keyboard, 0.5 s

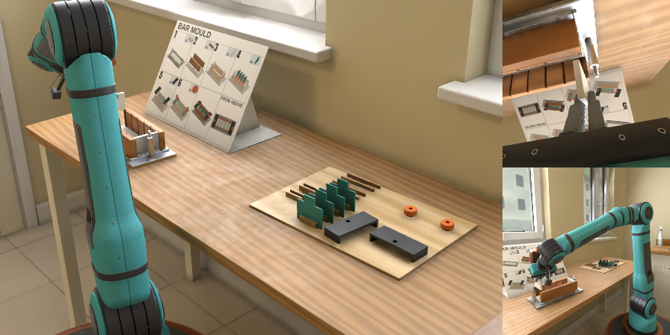R -409 658 1858, 59 69 41, -56 0 83, 7. Camera 1561, -1 43 90, 100 3 0

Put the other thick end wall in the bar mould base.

> f5 s1 x7
